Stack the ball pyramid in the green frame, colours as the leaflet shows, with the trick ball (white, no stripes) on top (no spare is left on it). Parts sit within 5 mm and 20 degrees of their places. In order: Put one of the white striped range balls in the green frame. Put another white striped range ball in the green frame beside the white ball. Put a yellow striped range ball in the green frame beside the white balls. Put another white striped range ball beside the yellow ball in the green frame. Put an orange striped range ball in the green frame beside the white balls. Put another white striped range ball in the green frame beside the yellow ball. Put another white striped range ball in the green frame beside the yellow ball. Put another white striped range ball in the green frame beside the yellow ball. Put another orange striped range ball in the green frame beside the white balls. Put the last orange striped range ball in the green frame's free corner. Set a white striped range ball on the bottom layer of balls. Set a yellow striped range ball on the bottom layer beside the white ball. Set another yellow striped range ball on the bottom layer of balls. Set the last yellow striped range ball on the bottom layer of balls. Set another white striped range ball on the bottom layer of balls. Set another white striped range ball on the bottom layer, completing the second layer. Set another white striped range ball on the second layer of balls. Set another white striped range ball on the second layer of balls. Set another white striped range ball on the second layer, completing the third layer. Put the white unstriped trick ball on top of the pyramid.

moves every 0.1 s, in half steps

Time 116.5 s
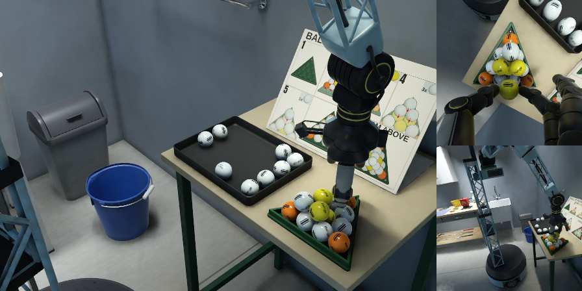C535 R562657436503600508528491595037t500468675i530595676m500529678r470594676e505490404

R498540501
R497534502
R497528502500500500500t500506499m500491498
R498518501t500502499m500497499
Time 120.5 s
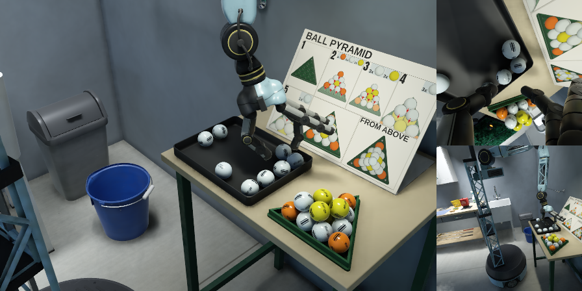C535 R535664485535592482594466505047t500464676i530622659m500534678r470622659e503487518

hold
hold
R502514499
R504530500
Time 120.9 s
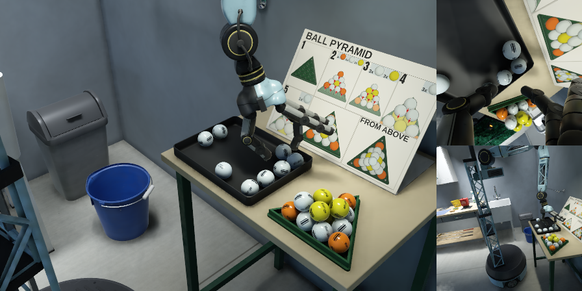C535 R535665485535592482594466505047t500464676i530622659m500534678r470622659e503488518

R504540500
R503540501
R500534500
R497526499t500501500i500503497m500498500r500503497
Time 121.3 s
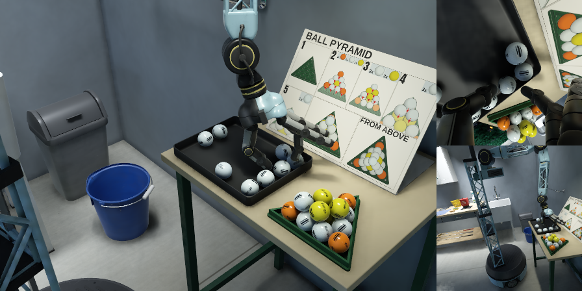C535 R536673485534592481594466505047t500464676i530622659m500534678r470622659e503496518

R500518500t500504500m500495500
R500512500m500495500
Rt500504500i500503497m500495500r500503497
Rt500504500m500495500
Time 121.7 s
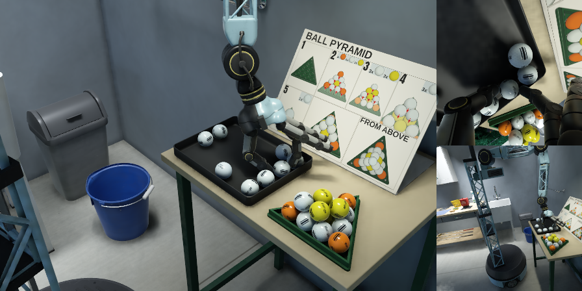C535 R536676485534592482594466505039t500467676i530621660m500530678r470621660e503499518

Rt500501500m500499500
Rt500502500i500503497m500495499r500503497
Rt500505499i500500499m500491497r500500499
R500496500t500507498i500496503m500487496r500496504
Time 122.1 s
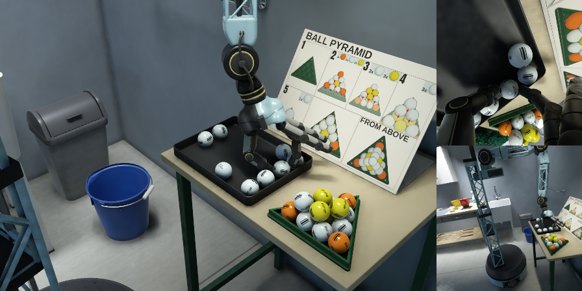C535 R536676485535592482594466505037t500468676i530619662m500528678r470620662e503499518

R500488500i500494505r500493505
R500468500t500509498i500495504r500493505
R500450496i500496503r500492505
R506432483500498500500r500492505
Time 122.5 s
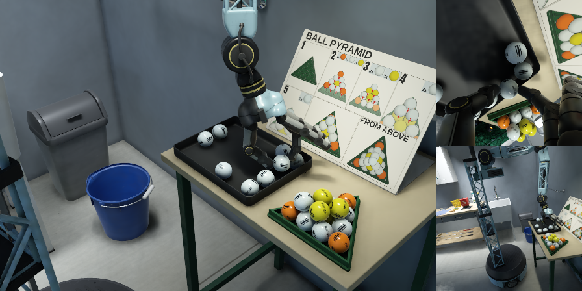C535 R536670485535592482594466505035t500469676i530612668m500528678r470611668e503493518

R512426465502496503500t500508498i500497502r500492505
R521430441506494506500r500492505
R528440424507492508500
R530460416507492508500i500499501r500496502
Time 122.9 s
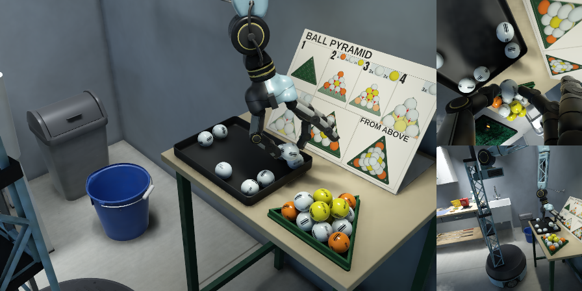C535 R540655474533593486594468509035t500469676i530608670m500528678r470601674e509477501

R530478416509490508500
R530492413509490508500
R532496412508490507500r500498501
R530498413508492507500
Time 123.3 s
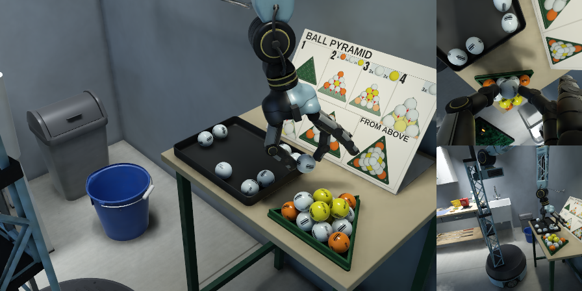C535 R546653456528596493595473514035t500469676i530606671m500528678r470599675e515472471

R530498416509492508500
R530500413508492509500
R532502412508492509500
R528504421508492507500
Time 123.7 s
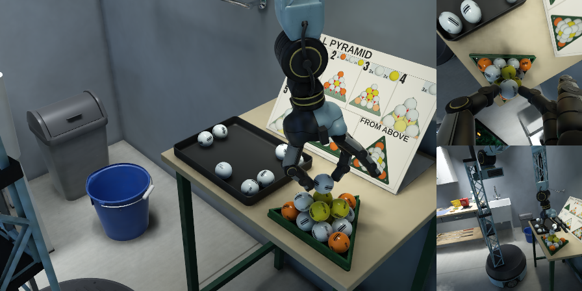C535 R552653440523597498596478518035t500469676i530606672m500528678r470598675e514472441

R525506428507492505500
R517506446505494504500
R511504471504498502500
R504502491
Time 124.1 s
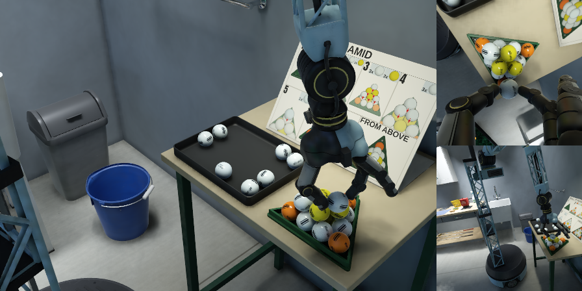C535 R557654427519598504596481522035t500469676i530606672m500528678r470598675e511475422

hold
hold
hold
R500502500
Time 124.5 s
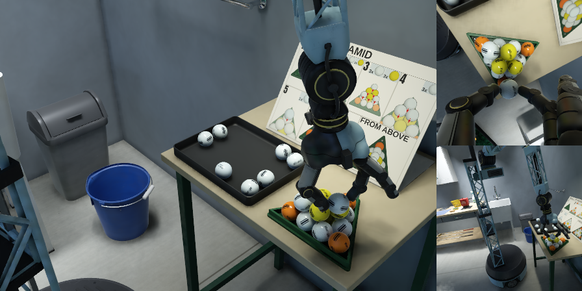C535 R557654426519598504596481522035t500469676i530606672m500528678r470598675e510475421

R503514498
R504528495
R501536497
R498538501500498500500
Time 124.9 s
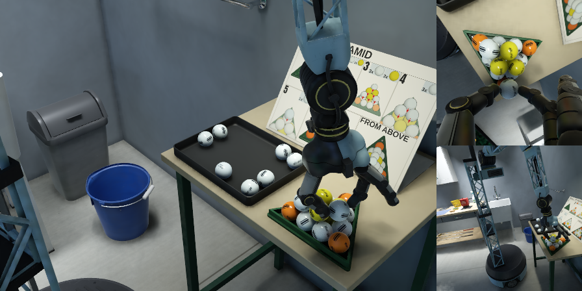C535 R558659425519598504596481522035t500469676i530606672m500528678r470598675e511481421

R499534503
R500528504500500500500t500506498m500492498
R500518504t500502499i500501500m500497499
R499510503t500499500m500501500
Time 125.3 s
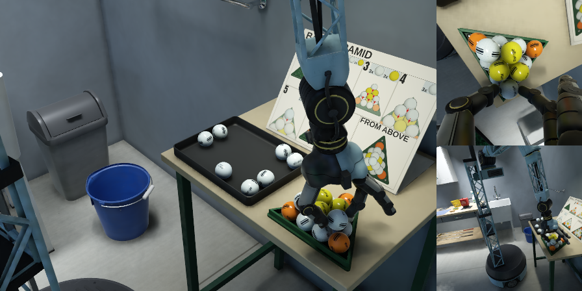C535 R558665426518598504596481522036t500468676i530606672m500528678r470598675e512487421

R498504501
Rt500499500i500500501
Rt500499500i500500501m500501500
Rt500496500i500499501m500503500
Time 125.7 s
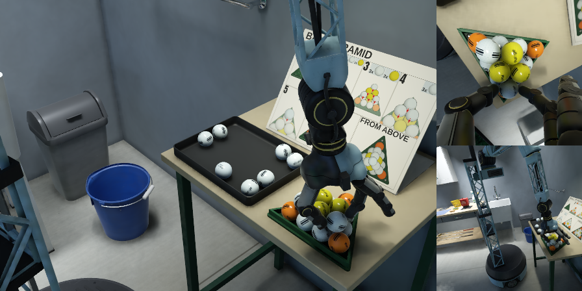C535 R558666426519598504596481522039t500467676i530606672m500529678r470598675e512487421

hold
Rm500503500
Rt500499500i500509493m500502500r500513492
R500494500i500514490m500502500r500520488
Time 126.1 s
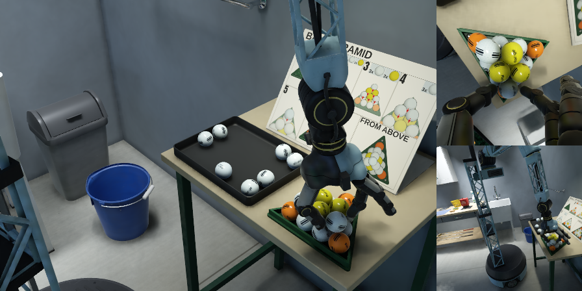C535 R558666426519598504596481522046t500464676i530610669m500533678r470604672e512487421

R498486501i500514489r500520487
R499468505i500511491r500514489
R496452514r500508493
R495442535501502497500i500504497r500505496
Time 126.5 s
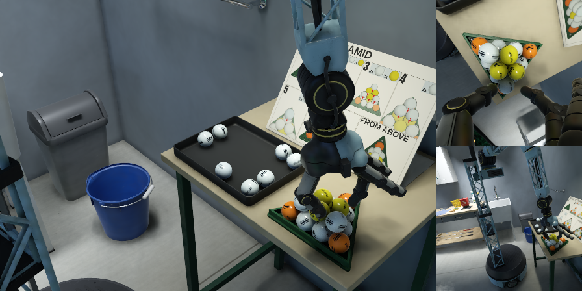C535 R557658428519598504596480522047t500464676i530623658m500534678r470619662e512481422

R487446558i500502498
R485462578501502497500
R486480587501504497500r500502498
R483492591501504497500e515488602
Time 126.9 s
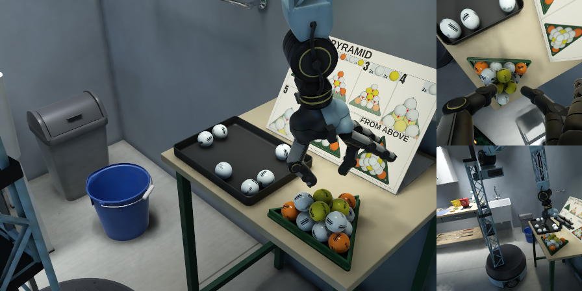C535 R554651445522597505596478519047t500464676i530624657m500534678r470624657e513471436

R484498592501502497500e513492606
R482502593500502496500e509500603
R483508591500504496500
R482518589500504496500
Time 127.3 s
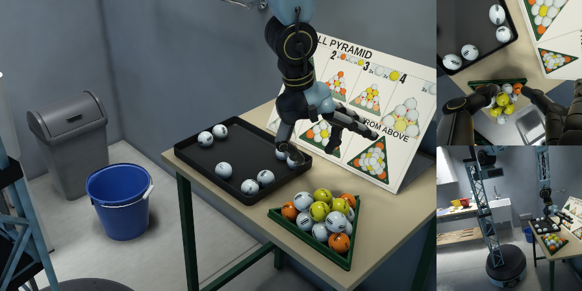C535 R551652464525597505595475517047t500464676i530624657m500534678r470625657e515471457

R483528591
R482538593501502497500
R485544590500504496500
R484542581500504496500
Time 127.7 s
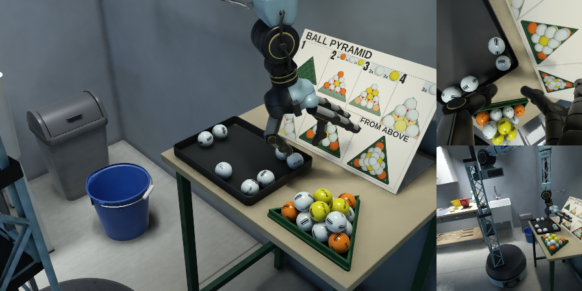C535 R547661484527596504595472515047t500464676i530624657m500534678r470625657e515478478

R487534570500502496500
R491520544
R496510521
R497504506
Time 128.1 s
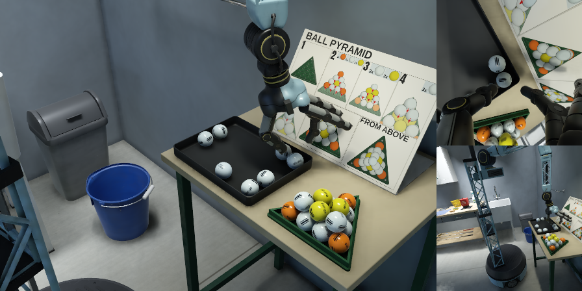C535 R546665492529596504595471514047t500464676i530624657m500534678r470625657e513483490

hold
hold
hold
R500514500
R500528500
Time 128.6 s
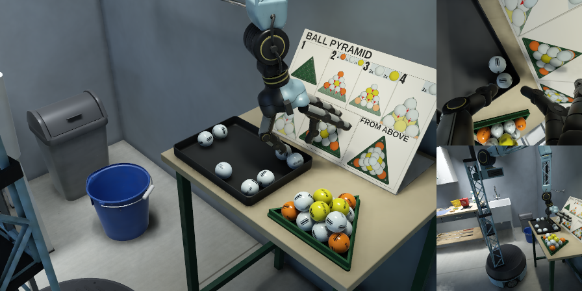C535 R545666492529596504595471514047t500464676i530624657m500534678r470625657e513484490

R500538500
R501538502
R498534501
R500528500t500502500m500498500
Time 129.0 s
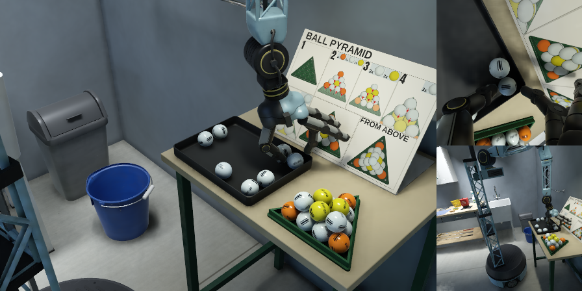C535 R545674492529596504595471514047t500464676i530624657m500534678r470625657e514492490

R499518498t500505500m500495500
R500510500m500495500
R500506500t500505500m500495500
Rt500505500m500499500
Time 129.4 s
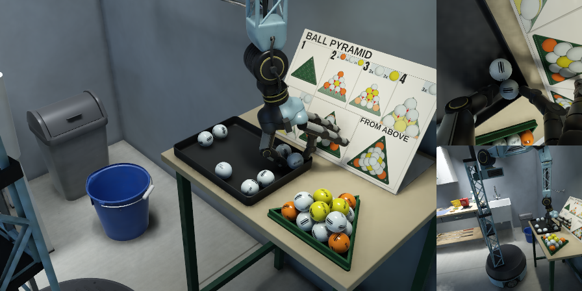C535 R546677492529596504595471514039t500468676i530624657m500530678r470625657e514495490

Rt500502500i500499501m500495499r500499501
R500500500t500504499i500495504m500490497r500495505
Rt500506498i500493506m500485496r500493506
R500496500i500492506m500487496r500493506
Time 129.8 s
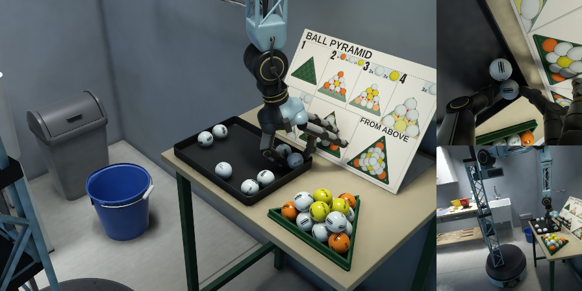C535 R546677492529596504595471514037t500469676i530620660m500529678r470621661e514495490

R500488500t500508498i500492506m500487497r500492506
R501472497500498500500i500492506r500492506
R503456494502494499500i500492505r500492506
R507440484503482501500i500492505r500492505
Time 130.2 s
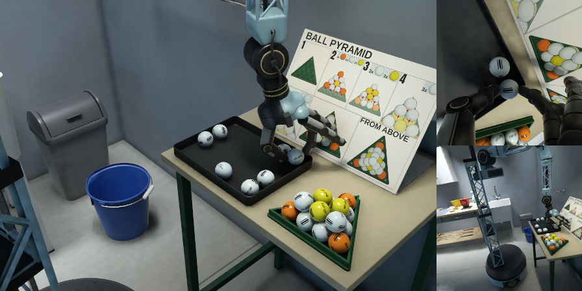C535 R546673492529596505594471515037t500469676i530612667m500529678r470612667e514490489

R511434475502470503500i500492505r500494504
R514436469503458505500i500492505
R517442465505454504500i500492504r500496502
R516456463505454504500i500492504r500497501
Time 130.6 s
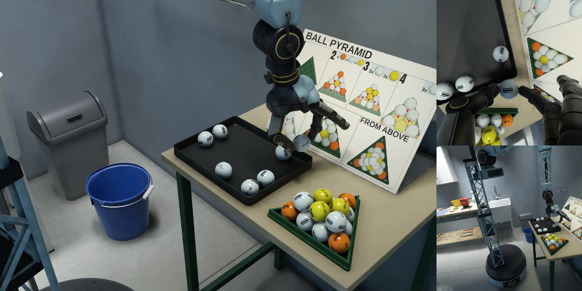C535 R548658486524596514587472541037t500469676i530601673m500529678r470605672e516477469

R516472463504456507500
R516484468504456507500i500496502r500496502
R516490468503458505500r500494503
R517494465503458505500
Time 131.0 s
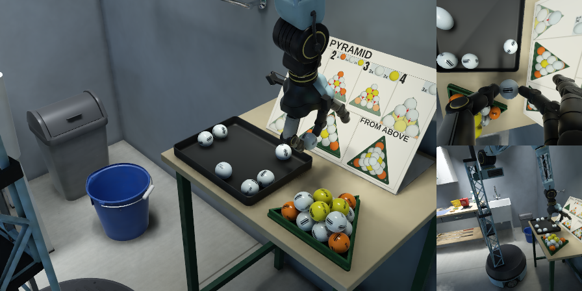C535 R551654479515597521570474566037t500469676i530595676m500529678r470600674e515476442

R518498464503454505500e476546355
R521500460503450505500r500497501
R521500460504448507500
R523498459501446506500
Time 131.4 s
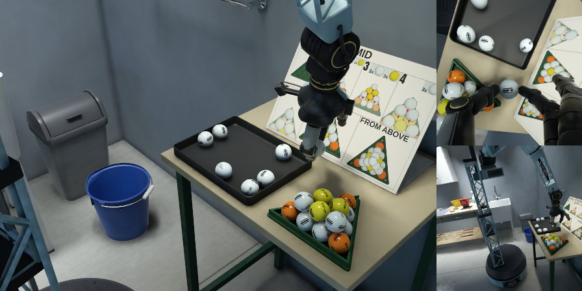C535 R555653471502597525543476587037t500469676i530595676m500529678r470595676e509487414

R522498457501446506500
R521500460501446506500
R519502461499446505500
R520500463499446505500
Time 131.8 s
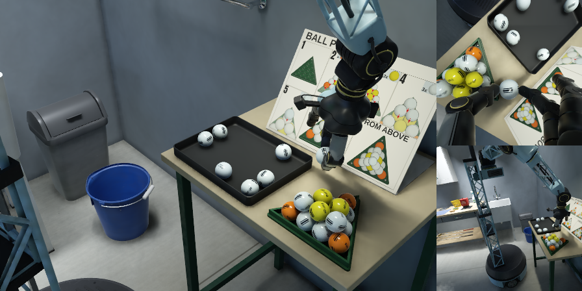C535 R559653463489596524510477597036t500469676i530595676m500529678r470595676e505499403

R521500465497446506500
R520502463496446505500e505538513
R520502463495446503500
R517504462495448503500
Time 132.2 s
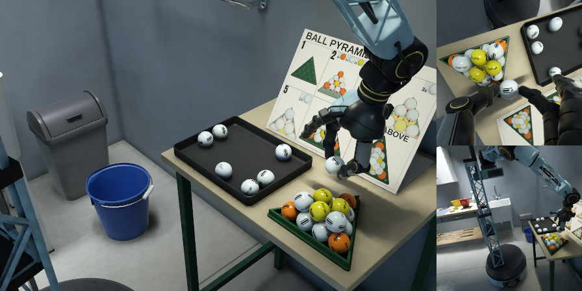C535 R563653455478596516472478594036t500469676i530595676m500529678r470595676e505507404

R516504468495452503500
R514506473495460503500
R511506482496472500500
R506504490496484500500
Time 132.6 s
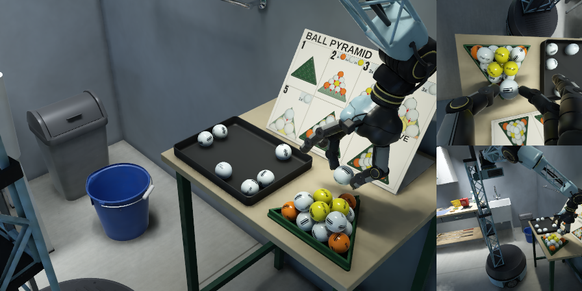C535 R566654447472596504442480579036t500469676i530595676m500529678r470595676e507510409

R502502496497492499500
hold
R500498500
hold
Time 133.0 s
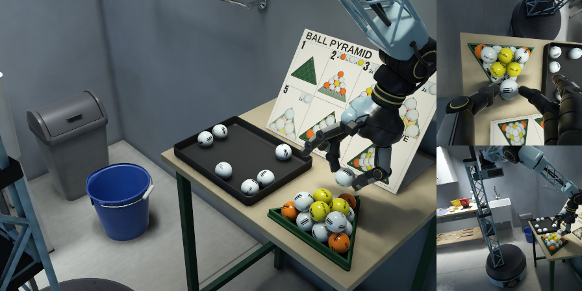C535 R567655447472596502439481577036t500469676i530595676m500529678r470595676e508510410

hold
hold
R499514503
R500528504
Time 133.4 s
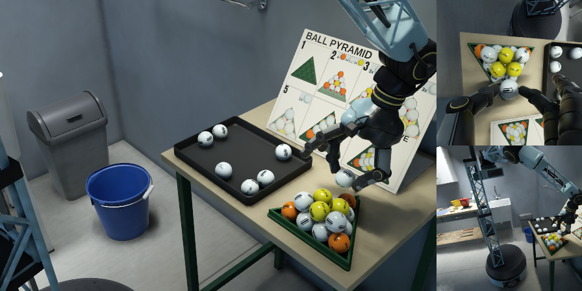C535 R567657447472596502439481577036t500469676i530595676m500529678r470595676e508511411

R498538504
R498540501e498538508
R498534497e498538504
R496528498t500506498m500491497
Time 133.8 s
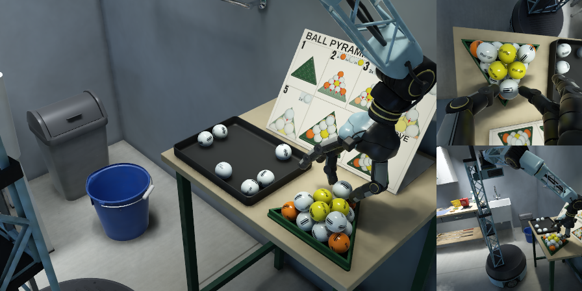C535 R567664447472596502439481577037t500469676i530595676m500529678r470595676e508518413

R496518498t500502499m500497499
R497512499t500499500m500501500
hold
Rt500499500
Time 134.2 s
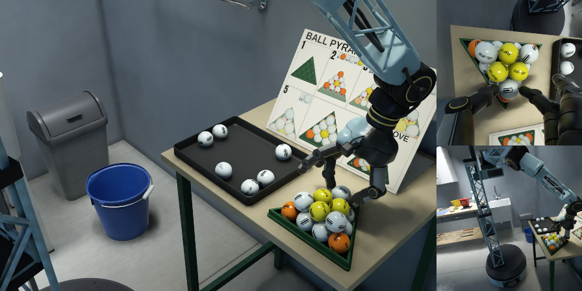C535 R566667447472596502439481577040t500467676i530595676m500530678r470595676e507521413

Rt500499500m500501500
Rt500497500m500503500
R500500500t500496500m500504500
Rt500497500m500503500
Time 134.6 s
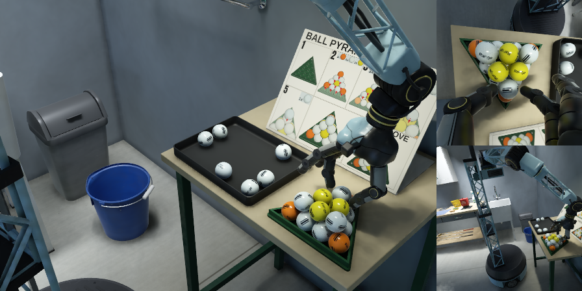C535 R566667446472596502439481577046t500464676i530595676m500533678r470595676e507521413

Ri500510495r500510495
R500496500i500517491r500517491
R500492500i500517490r500517490
R500478500i500516489r500516489
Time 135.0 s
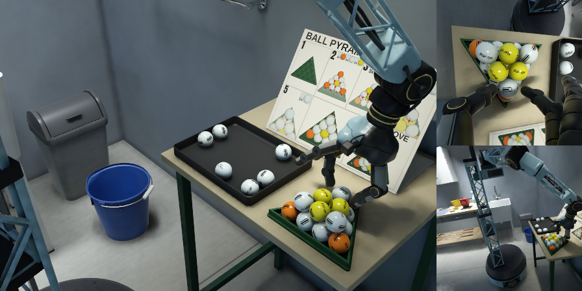C535 R566665447472596502439481577047t500464676i530611667m500534678r470611667e507520413

R498460501i500514489r500514490
R494446510i500511492r500510492
R490440522502504499500r500506495
R480452542503508498500i500503498
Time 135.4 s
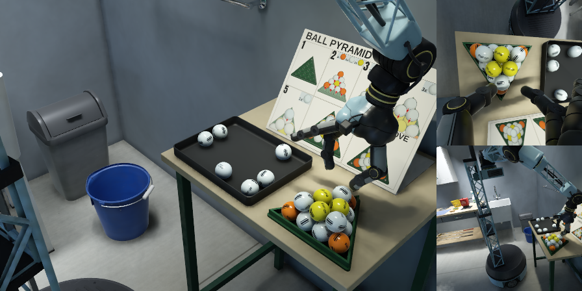C535 R565654450474596503441481578047t500464676i530624657m500534678r470624658e508509410

R471470561504510495500e498458489
R464486577506510494500
R464494581506512494500
R462500582506514494500
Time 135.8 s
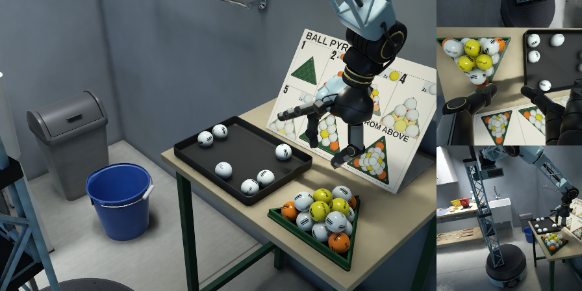C535 R558652464478597507446481582047t500464676i530624658m500534678r470624657e508501411

R460502583506514494500i500501499e509482520
R459510581505512493500e510486524
R459522581505512493500e513496534
R462532582505512493500e517500546
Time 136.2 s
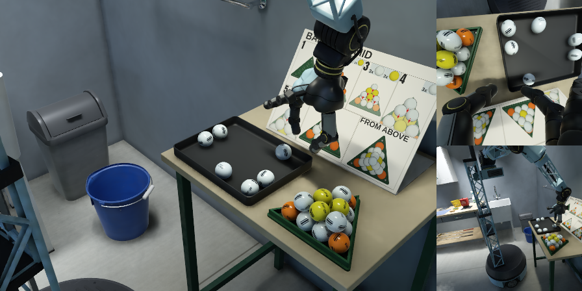C535 R549655484485598513454481587047t500464676i530623658m500534678r470624657e511498417

R462542582505512493500e517512553
R464540577505512493500i500502498
R467536567505510493500
R475528552503508494500
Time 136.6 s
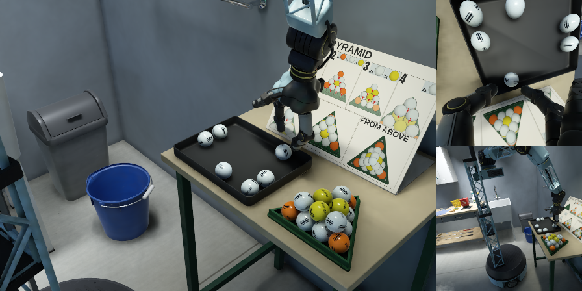C535 R542664499491598517460481590047t500464676i530623659m500534678r470624657e515500430

R486516531
R494506513
R498502501502500499500
hold
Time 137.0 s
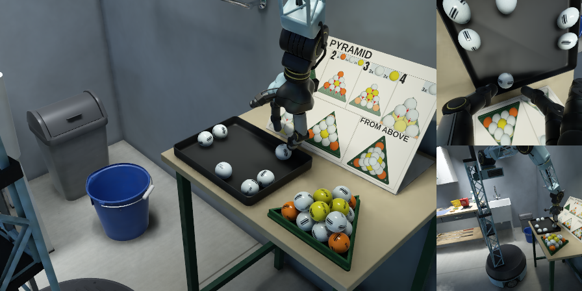C535 R541665502492598518461481590047t500464676i530623659m500534678r470624657e516500435

hold
hold
R498512501
R500528500
R500538500
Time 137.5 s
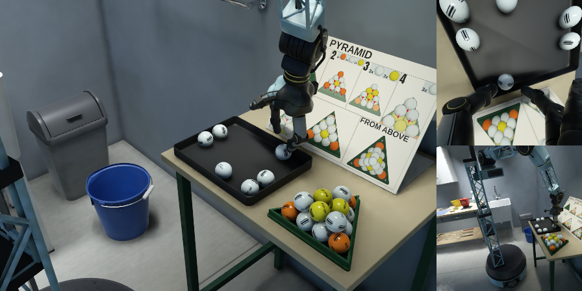C535 R541668502492598518461481590047t500464676i530623659m500534678r470624657e516502435

R500538500
R500534500
R500528500t500502500i500502498m500498500
R500518500t500505500m500495500
